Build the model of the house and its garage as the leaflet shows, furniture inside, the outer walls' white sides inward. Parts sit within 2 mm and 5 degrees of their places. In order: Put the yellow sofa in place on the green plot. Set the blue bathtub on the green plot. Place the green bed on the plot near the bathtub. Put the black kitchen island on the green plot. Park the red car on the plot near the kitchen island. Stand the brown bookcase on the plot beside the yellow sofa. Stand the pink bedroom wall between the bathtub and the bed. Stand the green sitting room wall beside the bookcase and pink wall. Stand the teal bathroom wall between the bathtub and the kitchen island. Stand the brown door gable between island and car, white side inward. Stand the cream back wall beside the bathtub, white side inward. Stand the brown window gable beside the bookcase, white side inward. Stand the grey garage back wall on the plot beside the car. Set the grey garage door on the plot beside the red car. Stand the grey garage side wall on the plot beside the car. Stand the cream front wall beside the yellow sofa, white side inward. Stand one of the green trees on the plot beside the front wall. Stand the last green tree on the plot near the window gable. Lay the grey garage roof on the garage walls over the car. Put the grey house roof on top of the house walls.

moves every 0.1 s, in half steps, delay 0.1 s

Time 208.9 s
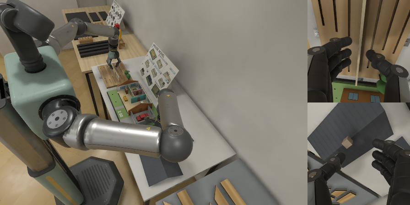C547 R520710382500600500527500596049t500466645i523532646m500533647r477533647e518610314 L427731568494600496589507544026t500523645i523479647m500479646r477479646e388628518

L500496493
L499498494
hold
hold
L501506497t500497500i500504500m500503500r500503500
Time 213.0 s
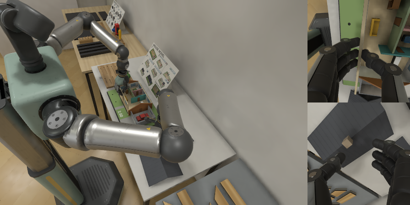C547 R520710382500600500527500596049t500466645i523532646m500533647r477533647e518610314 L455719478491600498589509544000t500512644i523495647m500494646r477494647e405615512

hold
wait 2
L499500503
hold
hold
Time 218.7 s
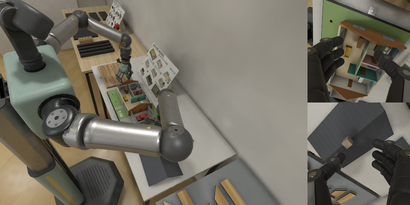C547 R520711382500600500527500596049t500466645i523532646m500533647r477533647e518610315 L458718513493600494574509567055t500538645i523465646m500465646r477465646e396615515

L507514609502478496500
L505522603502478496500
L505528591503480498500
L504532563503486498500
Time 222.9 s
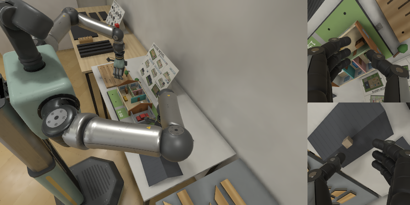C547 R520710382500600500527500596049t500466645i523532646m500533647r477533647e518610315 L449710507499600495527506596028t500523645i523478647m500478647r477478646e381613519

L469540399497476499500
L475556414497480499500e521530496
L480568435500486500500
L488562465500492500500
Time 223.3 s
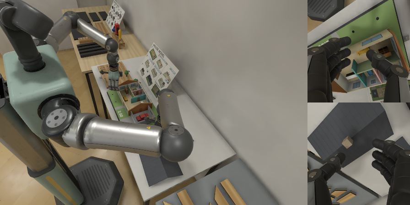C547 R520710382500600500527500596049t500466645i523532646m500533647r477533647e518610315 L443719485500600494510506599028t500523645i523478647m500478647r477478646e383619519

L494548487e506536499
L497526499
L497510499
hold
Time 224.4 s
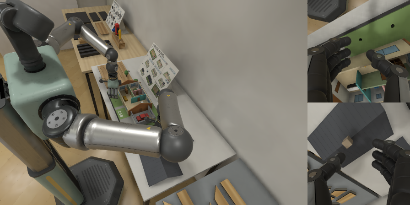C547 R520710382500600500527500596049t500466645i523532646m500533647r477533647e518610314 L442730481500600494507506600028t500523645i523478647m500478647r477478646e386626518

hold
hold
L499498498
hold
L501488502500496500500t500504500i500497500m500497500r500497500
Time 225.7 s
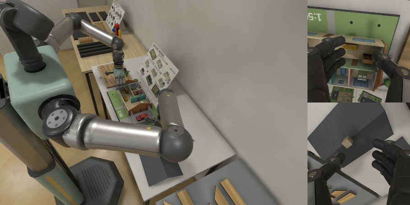C547 R520710382500600500527500596049t500466645i523532646m500533647r477533647e518610315 L449718495496599485450511586049t500534645i523467647m500467647r477467646e385620518

L521496553491438508500
L522498554489438505500
L522500554489438502500
L523502552489438502500
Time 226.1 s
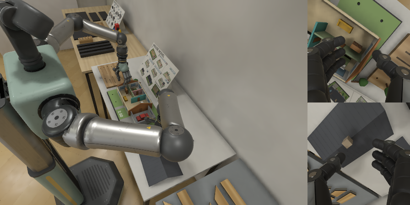C547 R520711382500600500527500596049t500466645i523532646m500533647r477533647e518610315 L454718508500597476415513551049t500535645i523467647m500467647r477467646e386621518

L523504552489440502500
L521508553488438500500
L521510553489438497500
L521512553491438496500
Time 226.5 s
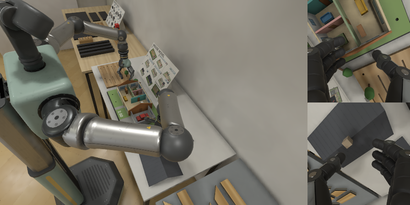C547 R520710382500600500527500596049t500466645i523532646m500533647r477533647e518610315 L460719520512595470401514505049t500535645i523467647m500467647r477467646e385625518

L522512554490438495500
L521516553491438494500
L519520552493438493500
L517524550492438491500
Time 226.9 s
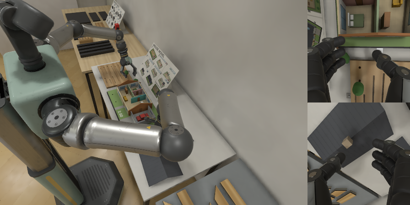C547 R520710382500600500527500596049t500466645i523532646m500533647r477533647e518610315 L465723532530591472411516458049t500535645i523467647m500467647r477467646e382631518

L519530549494438490500
L519540545495442489500
L517552542496446490500
L511556529499462494500
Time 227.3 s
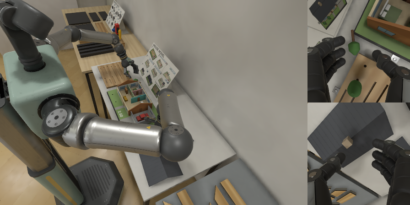C547 R520710382500600500527500596049t500466645i523532646m500533647r477533647e518610315 L470731544546587485440518422050t500535645i523467647m500467647r477467646e376639518

L506552510500482496500e512526493
L502538499
L499516498
L498504497
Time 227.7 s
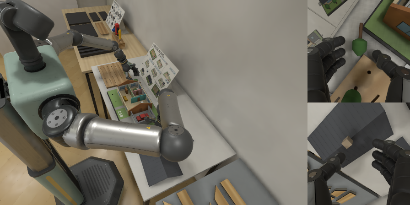C547 R520710382500600500527500596049t500466645i523532646m500533647r477533647e518610315 L471741547550586490451519415050t500535645i523467647m500467647r477467646e377645517

hold
hold
hold
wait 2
L500496496
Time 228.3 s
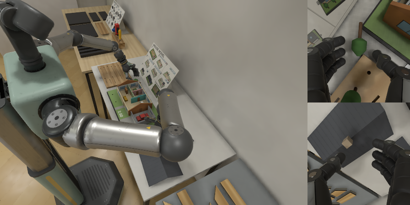C547 R520710382500600500527500596049t500466645i523532646m500533647r477533647e518610315 L471741547550586490451519415050t500535645i523467647m500467647r477467646e378646516

hold
hold
hold
L501502497t500497500i500503500m500503500r500503500
L505506497502500499500i500502500m500502500r500501500
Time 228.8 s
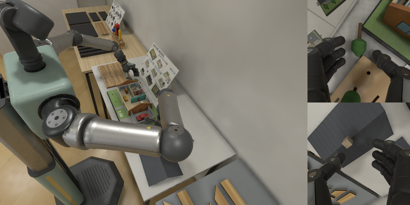C547 R520710382500600500527500596049t500466645i523532646m500533647r477533647e518610315 L471741547550586490451519415049t500535645i523467647m500467647r477467646e377646516

L507512496t500499500
L510516496t500499500i500501500m500501500r500501500
L510518496t500495499i500503499m500503499r500503500
L510518494t500498500i500501500m500501500r500501500
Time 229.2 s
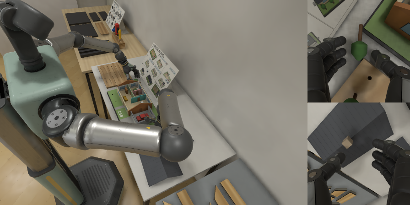C547 R520710382500600500527500596049t500466645i523532646m500533647r477533647e518610315 L473745546550586491451520415046t500533645i523469647m500469647r477469646e380647516

L507514496503500501500t500497500i500502500m500502500r500501500
L505508497t500501500i500500501m500500501
Li500500499m500501500
Li500499500m500499500
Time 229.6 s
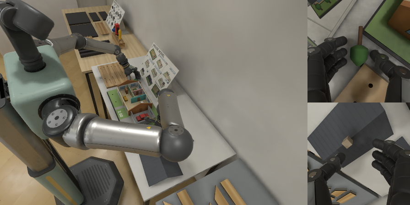C547 R520710382500600500527500596049t500466645i523532646m500533647r477533647e518610315 L475748546550586492450520416042t500530645i523471647m500471647r477470646e383649515

hold
L499498498
Lt500499500i500502500m500502500r500502500
Lt500495500i500505500m500506500r500505500
Li500505500
Lt500495500i500505500m500506500r500505500
Lt500499500i500501500m500501500r500501500
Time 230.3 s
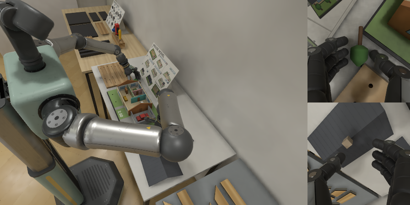C547 R520710382500600500527500596049t500466645i523532646m500533647r477533647e518610315 L475748546550586492450521416036t500528645i523474647m500474647r477474646e383650515

Lt500496499i500502499m500503499r500502499
Lt500492498i500504499m500504499r500504499
Lt500490498i500505499m500506499r500505499
Lt500492498
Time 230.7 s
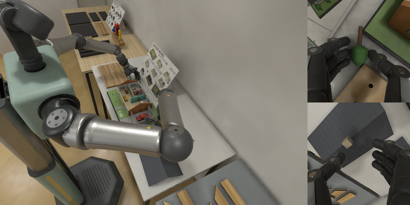C547 R520710382500600500527500596049t500466645i523532646m500533647r477533647e518610315 L475748546550586492450521416031t500525644i523477646m500477647r477477646e383650515

Lt500493498i500504499m500508498
Lt500495499i500502500m500508498r500502500
Lt500497499i500501500m500507498r500501500
Lt500499500i500499501m500506499r500499501
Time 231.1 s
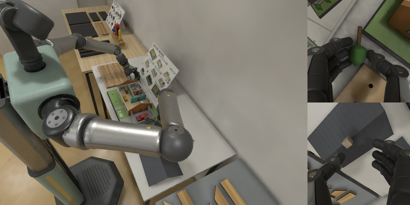C547 R520710382500600500527500596049t500466645i523532646m500533647r477533647e518610315 L475748546550586492450521416029t500522644i523481645m500475647r477480645e383650515

L498488497t500500501i500498501m500505499
L498476497r500498501
L499464498t500499500
L498460497t500499499i500499500
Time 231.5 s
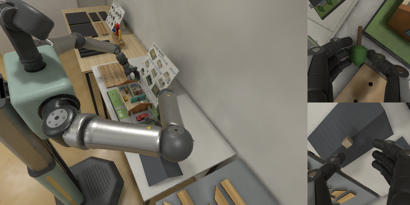C547 R520710382500600500527500596049t500466645i523532646m500533647r477533647e518610315 L475746546550586492451521416030t500524645i523480646m500476647r477480646e382648515

L497464499m500503499r500499500
L499472498t500499500i500499500
L501484497t500499500r500499500
hold
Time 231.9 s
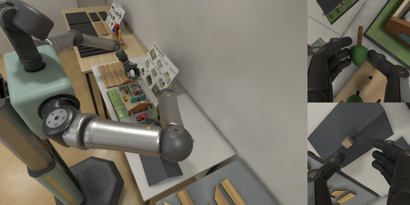C547 R520710382500600500527500596049t500466645i523532646m500533647r477533647e518610315 L475738546550586492450521416030t500525645i523479646m500477647r477479646e379645516

hold
hold
L492480495502504499500i500499500
L486462492506512494500
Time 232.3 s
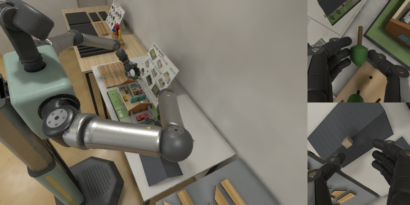C547 R520710382500600500527500596049t500466645i523532646m500533647r477533647e518610315 L475738546550586492450521416031t500525645i523479646m500477647r477478647e379645516

L471458488512526490500
L458464479519538488500
L453470478521544484500e442474506
L452476476523546483500
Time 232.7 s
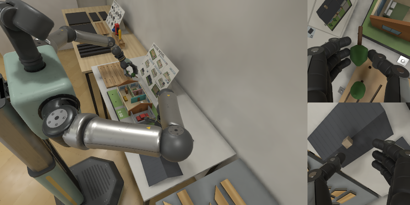C547 R520710382500600500527500596049t500466645i523532646m500533647r477533647e518610314 L468729543554583490435534432031t500525645i523478646m500477647r477478647e368641518

L452482476524544482500
L452486476524544482500i500501500
L450488477526544481500
L450490477526544481500
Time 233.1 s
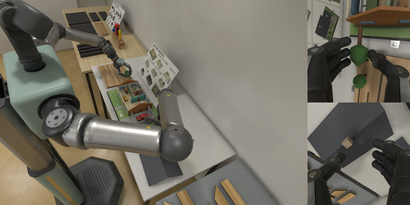C547 R520710382500600500527500596049t500466645i523532646m500533647r477533647e518610315 L458726538561578486423553465031t500525645i523478646m500477647r477478647e354636517

L450492477526542481500
L449490475528542480500
L449492475529540479500
L447494476531540478500i500499500
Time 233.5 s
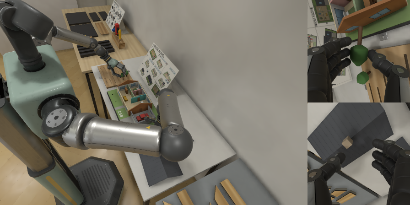C547 R520710382500600500527500596049t500466645i523532646m500533647r477533647e518610315 L447724533566573482426568503031t500525645i523479646m500477647r477478647e342633515

L449494475531538478500
L450494473531538478500
L450496470531538478500
L451496467533536477500
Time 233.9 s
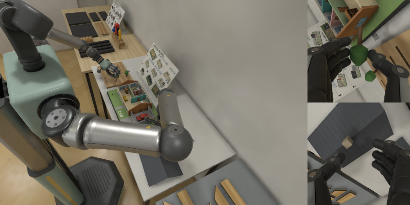C547 R520710382500600500527500596049t500466645i523532646m500533647r477533647e518610315 L436723527572566479444573540031t500525645i523478646m500477647r477478647e331629511

L454496465533534477500
L456498459535534476500i500501500
L460498452535534476500
L467498447535532476500
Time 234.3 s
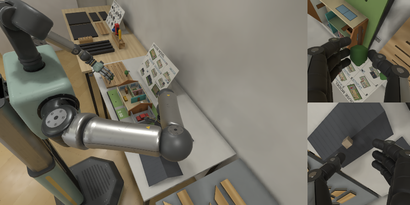C547 R520710382500600500527500596049t500466645i523532646m500533647r477533647e518610315 L426723519577559476471566570031t500525645i523478646m500477647r477478647e324626507

L481500439536532475500
L495500435536530475500
L512502433538530474500
L527504431538530474500
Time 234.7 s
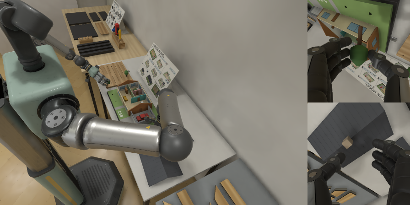C547 R520710382500600500527500596049t500466645i523532646m500533647r477533647e518610315 L424723506581552473500546589031t500525645i523479646m500477647r477478647e321624505

L540506432538528474500i500499500m500502500
L546510431538526474500
L548516430536524475500
L546522431533520477500
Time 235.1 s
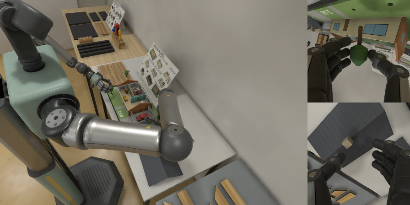C547 R520710382500600500527500596049t500466645i523532646m500533647r477533647e518610315 L433725491584545470526516595031t500525645i523478646m500477647r477478647e326629508

L535526447523512483500e546542516
L520526468512506493500
L510518486
L501510494
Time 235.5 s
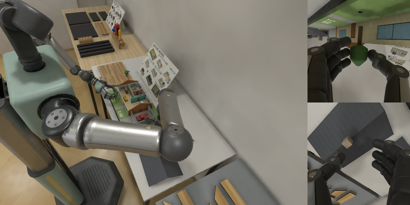C547 R520710382500600500527500596049t500466645i523532646m500533647r477533647e518610315 L440731482586541468535499594031t500525645i523478646m500477647r477478647e334638511

hold
hold
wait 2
L496502498
L493506497
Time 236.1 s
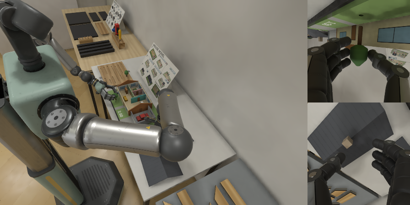C547 R520710382500600500527500596049t500466645i523532646m500533647r477533647e518610315 L441732482586541468535499594031t500525645i523478646m500477647r477478647e335639511

L494512499
L497518499
L499518498
L501514497
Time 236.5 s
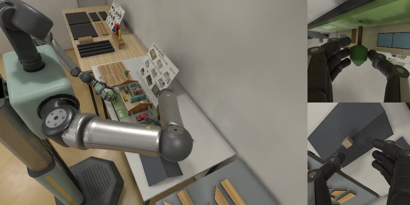C547 R520710382500600500527500596049t500466645i523532646m500533647r477533647e518610315 L440735482586541468535499594031t500525645i523478646m500477647r477478647e336641511

L501512497
L499510498501500502500
hold
L499500498
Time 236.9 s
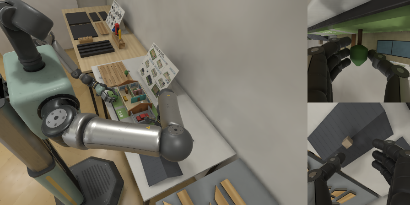C547 R520710382500600500527500596049t500466645i523532646m500533647r477533647e518610315 L440738482586541469535499594031t500525645i523478646m500477647r477478647e338643511

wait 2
Lt500499500m500501500
L499496498t500501500m500501500
Li500499500m500499500r500499500
Lt500501500
Lt500501500i500498500m500498500r500498500
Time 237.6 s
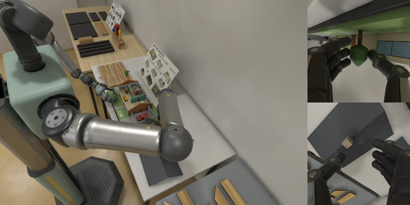C547 R520710382500600500527500596049t500466645i523532646m500533647r477533647e518610315 L440738482585541469535499594032t500526645i523478646m500476647r477478647e338643511

Lt500502500i500498500m500498500r500498500
Lt500505500i500494500m500495500r500494500
L497496499t500508500i500492500m500492499r500491500
L486484509t500510500i500489500m500490499r500489500
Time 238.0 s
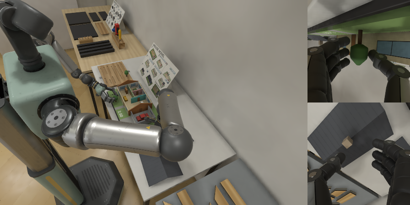C547 R520710382500600500527500596049t500466645i523532646m500533647r477533647e518610315 L440738482585541469535499594036t500528645i523475647m500474647r477475647e338643511

L477468524499500503500
L476454553500496507500
L482448580500492514500
L494452600496484528500
